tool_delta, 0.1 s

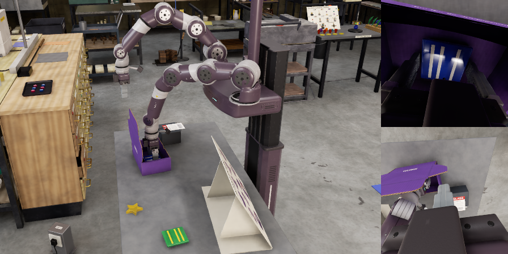R -336 707 1768, 0 100 0, -34 0 94, 0. L -199 1005 1652, -1 100 0, -33 0 95, 93. Base. Camera 1026, 0 45 89, 100 1 0

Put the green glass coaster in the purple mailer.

R500500500500500500500 L501500482 B500500500
